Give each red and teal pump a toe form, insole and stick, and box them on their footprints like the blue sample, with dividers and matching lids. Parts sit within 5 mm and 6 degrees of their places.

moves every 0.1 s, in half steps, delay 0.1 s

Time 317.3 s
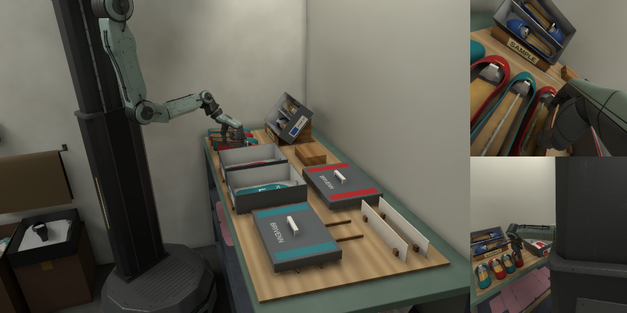C525 R486674670500599489600499492031t520521649i519591650m507552590r487548580e394610614

R500484500
hold
hold
R501496504506500499500
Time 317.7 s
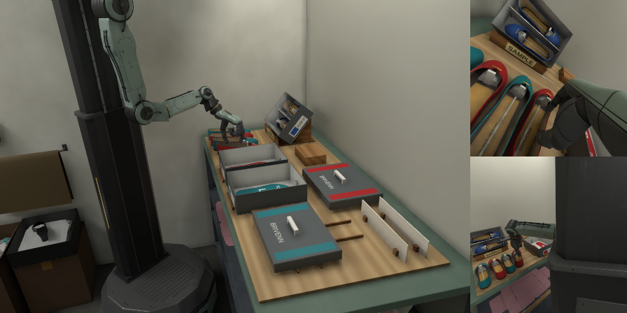C525 R486671670500599488600499492031t520522649i519591650m507552590r487548580e394610614

R502494510514502500500
R500496514522506501500
R501500518528506500500
R502506514526504498500
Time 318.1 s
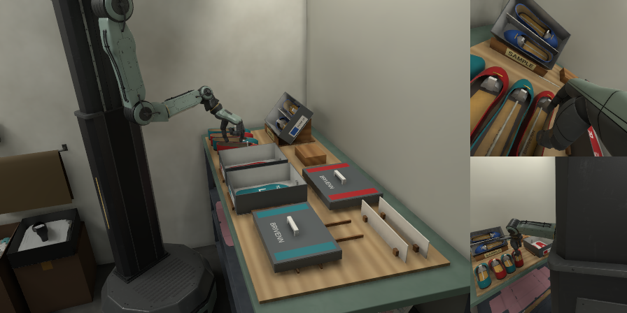C525 R486670673500600498600500490031t520522649i519591650m507552590r487548580e393610613

R502510510518504497500
R499508504
hold
hold
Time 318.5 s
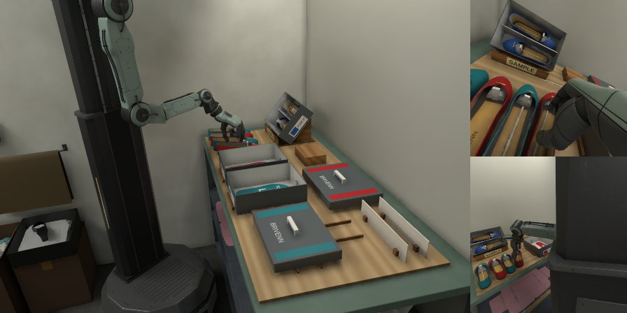C525 R486672676501599512599500487031t520522649i519591650m507552590r487548580e391610611

hold
R500514500
R500528502
R500538502
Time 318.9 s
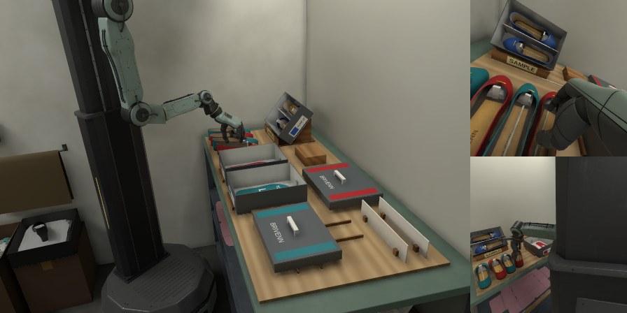C525 R486675676501599512599500488031t520522649i519591650m507552590r487548580e391610611

R500540500
R500532498
R500520500
hold
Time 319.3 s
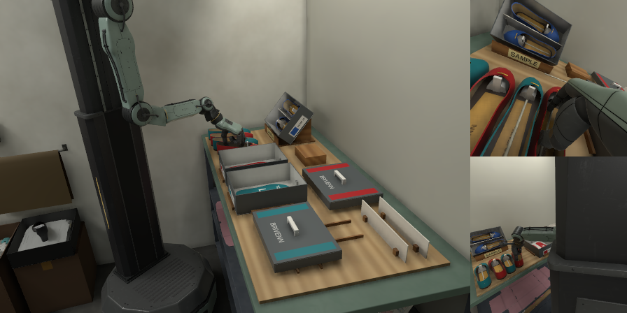C525 R486682676501599512599500488031t519522649i519590650m507552590r487548580e392610612

R500502500
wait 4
R500500498
hold
R500500500i500501500
hold
hold
